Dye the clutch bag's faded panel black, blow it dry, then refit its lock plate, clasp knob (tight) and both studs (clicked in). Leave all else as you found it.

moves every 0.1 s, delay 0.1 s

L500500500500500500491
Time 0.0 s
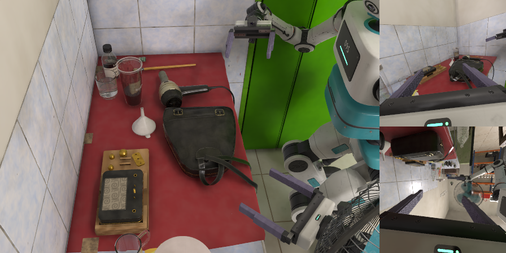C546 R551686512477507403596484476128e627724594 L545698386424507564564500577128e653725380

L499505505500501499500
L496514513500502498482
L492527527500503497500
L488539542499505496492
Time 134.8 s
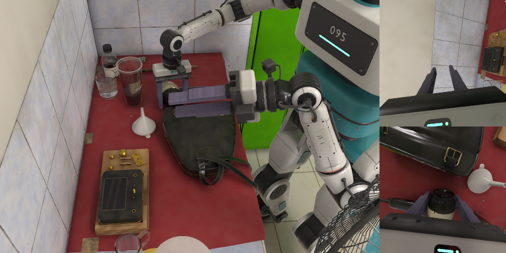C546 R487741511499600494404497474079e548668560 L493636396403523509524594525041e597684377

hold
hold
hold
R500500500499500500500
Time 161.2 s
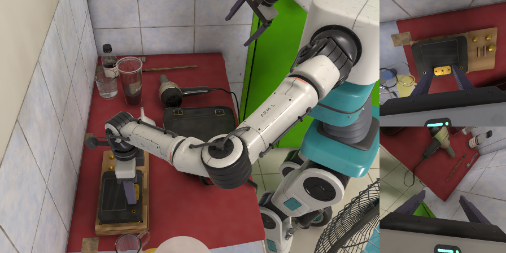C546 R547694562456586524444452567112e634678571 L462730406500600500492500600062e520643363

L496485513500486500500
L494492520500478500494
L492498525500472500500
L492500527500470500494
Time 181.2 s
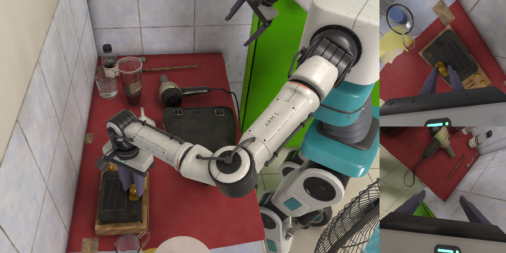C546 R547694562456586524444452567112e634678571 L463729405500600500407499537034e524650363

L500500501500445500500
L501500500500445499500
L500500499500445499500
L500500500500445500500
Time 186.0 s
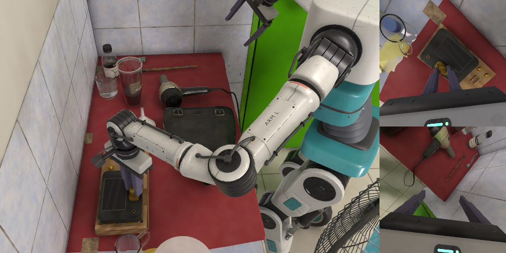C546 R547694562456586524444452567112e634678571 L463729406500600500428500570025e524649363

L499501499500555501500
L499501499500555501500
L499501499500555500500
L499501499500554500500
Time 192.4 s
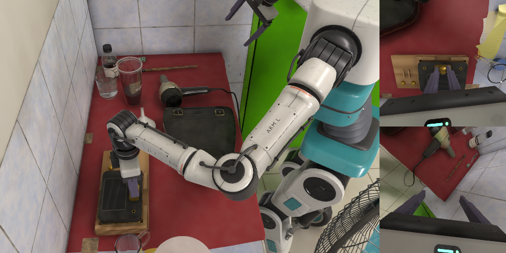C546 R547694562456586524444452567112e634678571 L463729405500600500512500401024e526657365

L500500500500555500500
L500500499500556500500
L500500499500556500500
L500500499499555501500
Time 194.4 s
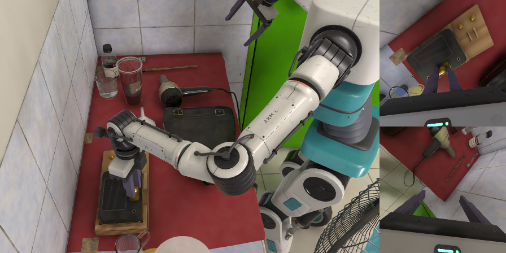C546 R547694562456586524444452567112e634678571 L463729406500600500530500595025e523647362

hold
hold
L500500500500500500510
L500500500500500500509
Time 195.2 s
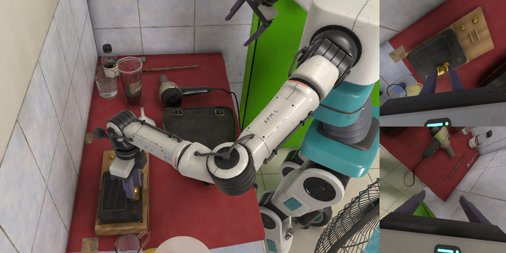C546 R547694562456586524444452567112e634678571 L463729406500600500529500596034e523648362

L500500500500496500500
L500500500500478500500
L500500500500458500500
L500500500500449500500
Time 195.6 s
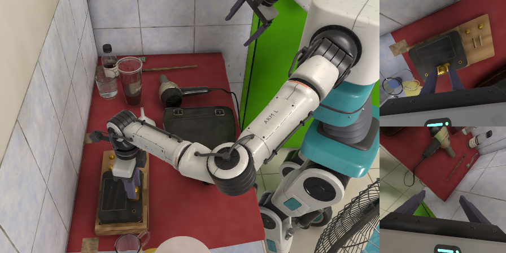C546 R547694562456586524444452567112e634678571 L463729406500600500506500600034e523648362

L500500500500447500500
L500500500500447500500
L500500500500451500486
L500500500500470500500
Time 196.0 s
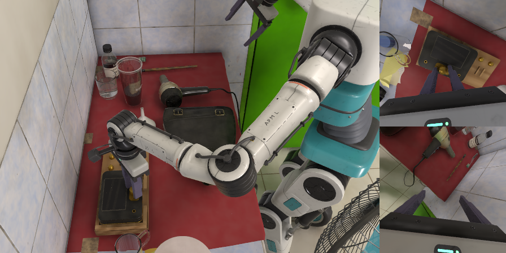C546 R547694562456586524444452567112e634678571 L463729405500600500434500575034e524649362

L500500500500489500500
hold
hold
hold
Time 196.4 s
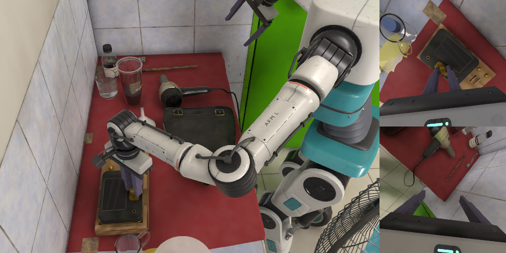C546 R547694562456586524444452567112e634678571 L463729406500600500421500562024e524650363

hold
hold
L500500500500507500500
L500500500500515500500
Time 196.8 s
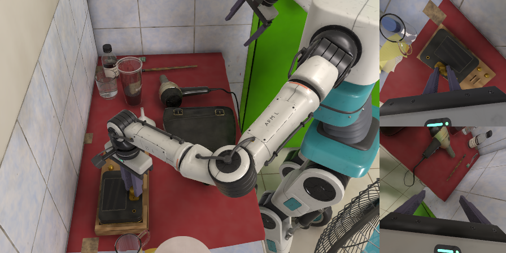C546 R547694562456586524444452567112e634678571 L463729406500600500422500563024e524650363

L500500500500517500500
L500500500500517500500
L500500500500518500500
L500500500500496500500
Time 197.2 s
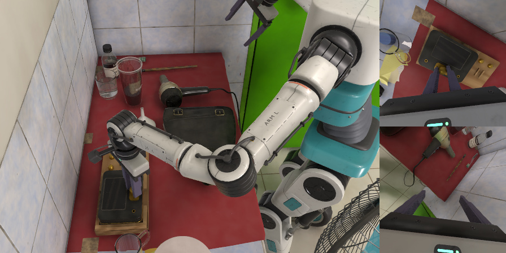C546 R547694562456586524444452567112e634678571 L463729405500600500440500580024e524649362

hold
hold
hold
hold
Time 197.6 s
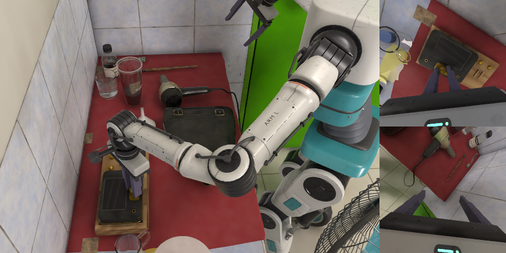C546 R547694562456586524444452567112e634678571 L463729405500600500435500576024e524649363

L500500500500499500492
hold
L500500500500500500500
hold
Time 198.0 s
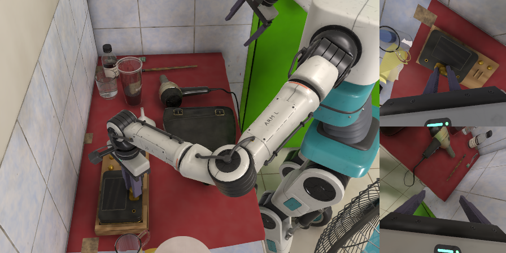C546 R547694562456586524444452567112e634678571 L463729405500600500434500575024e524649363

L500500500500500500504
hold
L500500500500501500500
L500500500500504500500
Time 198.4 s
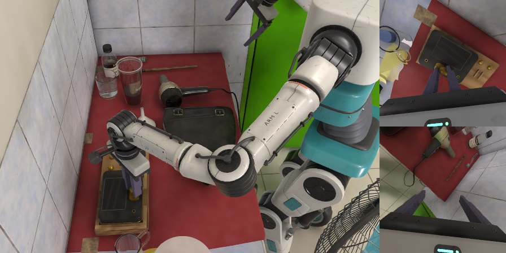C546 R547694562456586524444452567112e634678571 L463729405500600500434500575023e524649363

L500500500500506500500
L500500500500507500500
L500500500500507500500
L500500500500498500500
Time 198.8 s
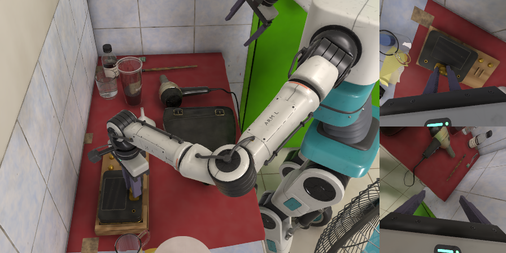C546 R547694562456586524444452567112e634678571 L463729405500600500439500580024e523649363

hold
hold
hold
hold
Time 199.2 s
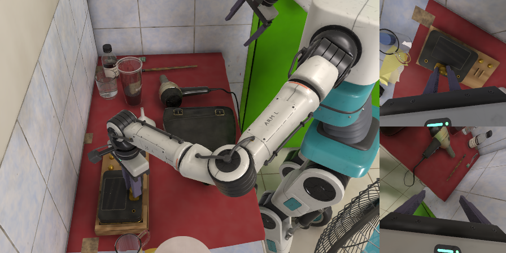C546 R547694562456586524444452567112e634678571 L463729405500600500437500578024e523649363

L500500500500500500510
hold
hold
hold
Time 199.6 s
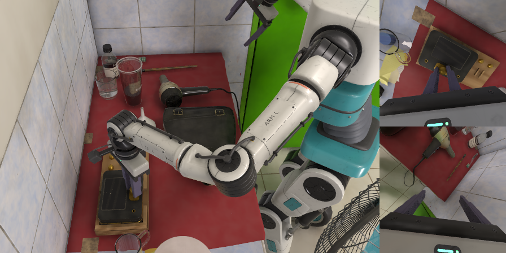C546 R547694562456586524444452567112e634678571 L463729405500600500437500578024e523649363

hold
hold
L500498500
L500494500
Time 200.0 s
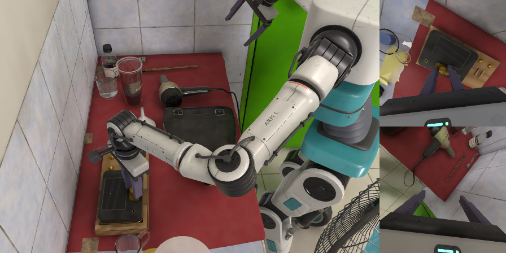C546 R547694562456586524444452567112e634678571 L463729405500600500437500578034e523649363

L497489503500502502500
L491486509499505505500
L482488517498510509493
L473495525496515514500
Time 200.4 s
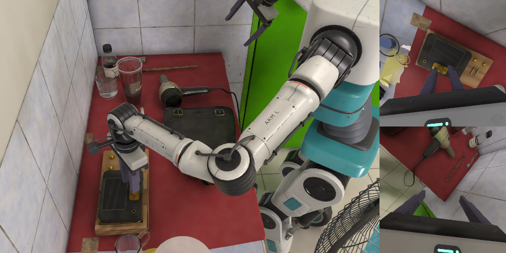C546 R547694562456586524444452567112e634678571 L460724408494600499442497581034e523648362

L468499531495518518494
L466500533495519520500
L468502533494519519500
L472506532492519519500
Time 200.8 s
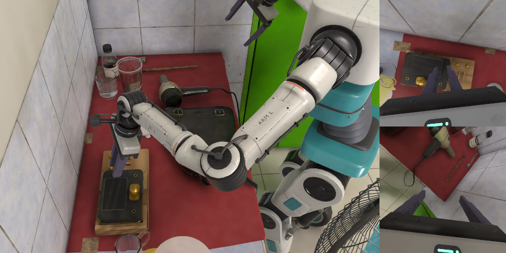C546 R547694562456586524444452567112e634678571 L446724421468595497468492594028e520653368

L478509530492517518500
L487511526493513514500
L494510519495509510500
L498507510497505506500
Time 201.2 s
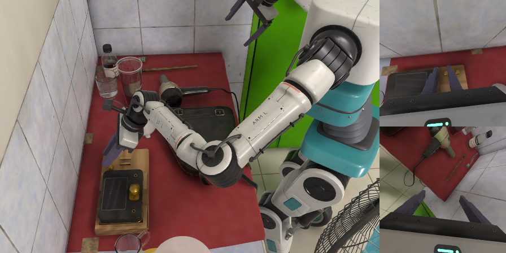C546 R547694562456586524444452567112e634678571 L438728434446584497491498600028e519660376

L500504503499502503500
hold
L501501500500500500500
hold
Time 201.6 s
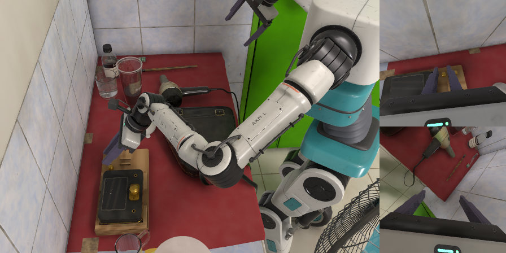C546 R547694562456586524444452567112e634678571 L438729435443582497494500600028e519662377

hold
hold
L500505500
L500510500
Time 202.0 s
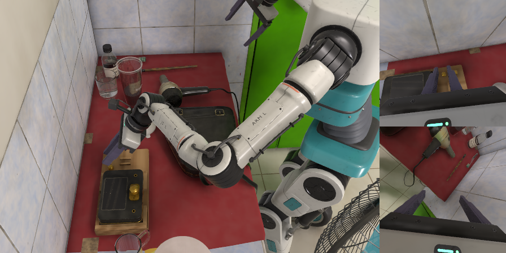C546 R547694562456586524444452567112e634678571 L438729435443582497494500600028e519662377

L500516499
L500519499
L500517500
L500513500
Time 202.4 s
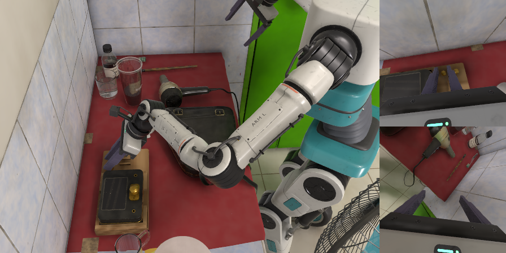C546 R547694562456586524444452567112e634678571 L438737435443582497494500600028e520665378

L500508500
L500504499
L500502500
hold
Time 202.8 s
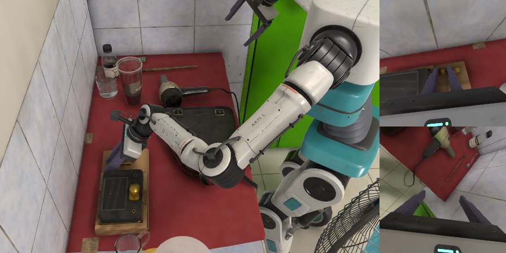C546 R547694562456586524444452567112e634678571 L438740435443582497494500600028e521666379

hold
L500499500500500500472
hold
L500500500
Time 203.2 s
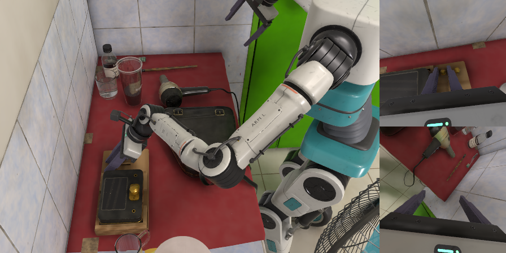C546 R547694562456586524444452567112e634678571 L438740435443582497494500600028e521666379

hold
hold
hold
hold
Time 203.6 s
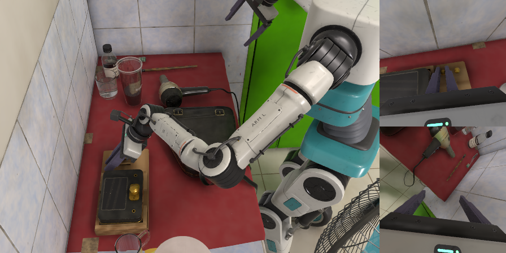C546 R547694562456586524444452567112e634678571 L438740435443582497494500600016e521666379

hold
L500497500
L500492500
L500484500
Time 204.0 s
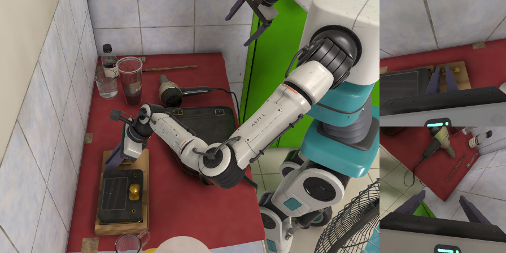C546 R547694562456586524444452567112e634678571 L438739435443582497494500600015e521666379

L500477499
L501471497500499500500
L504469492500496499500
L510475481500490499500
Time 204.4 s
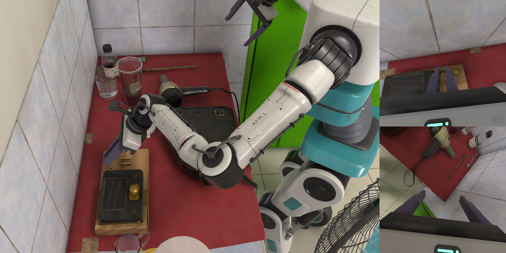C546 R547694562456586524444452567112e634678571 L439728434443582496493500600015e520662376

L516484470500485499500
L521491462500482498500
L523495458500479498500
L524496457500478498500
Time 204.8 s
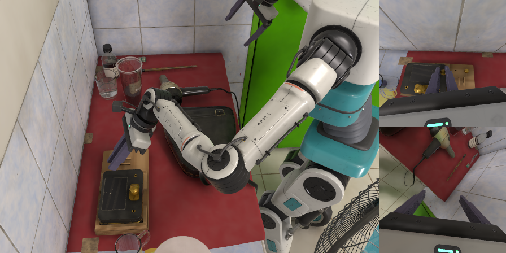C546 R547694562456586524444452567112e634678571 L446721420447583484470500595015e521657369

L524497457500479499500
L526501459499479500500
L527506462498479501500
L525511468498481501500
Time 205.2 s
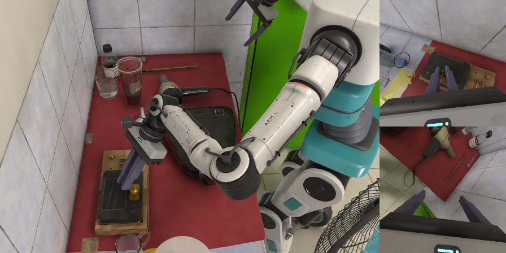C546 R547694562456586524444452567112e634678571 L457721402455583468441500581016e525650361

L522512475499484501500
L515509484499489500500
L507504493499495500500
L502502498
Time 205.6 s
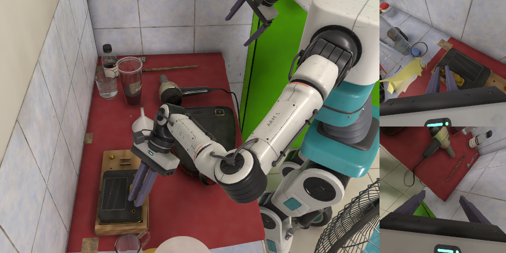C546 R547694562456586524444452567112e634678571 L465725393462582458426500567016e527648359

hold
L500500500
hold
hold
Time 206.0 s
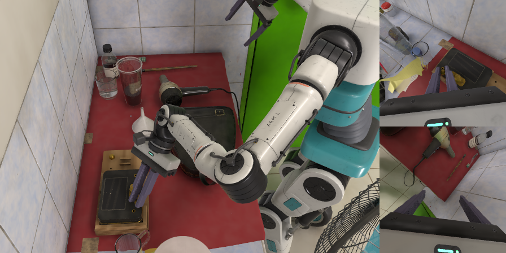C546 R547694562456586524444452567112e634678571 L466726392462582457426500567016e527649359

hold
hold
L499500499
L498501498
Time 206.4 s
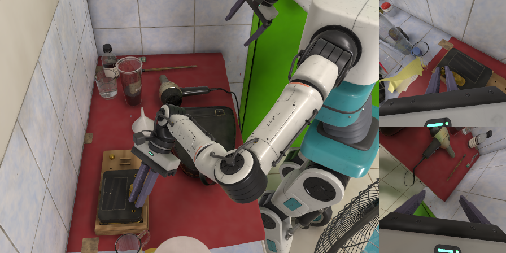C546 R547694562456586524444452567112e634678571 L465726392462582457426500567016e527649359

L498501497
L497501496
L497501495
L497501495
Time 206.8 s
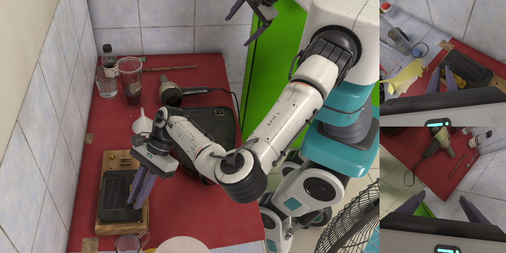C546 R547694562456586524444452567112e634678571 L464726391462582457426500567016e527648359

L497501496
L496501496
L497502496
L498503497
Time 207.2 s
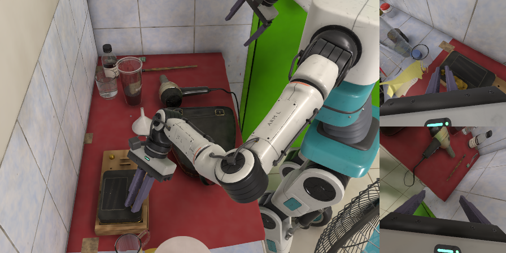C546 R547694562456586524444452567112e634678571 L463727389462582457426500567016e527647358

L499504499
L500505500
L500505500
L500504500
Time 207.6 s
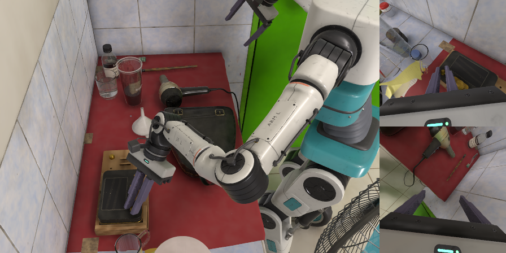C546 R547694562456586524444452567112e634678571 L463729388462582457426500567016e527648358

L500503500
hold
hold
L500501500500500500510
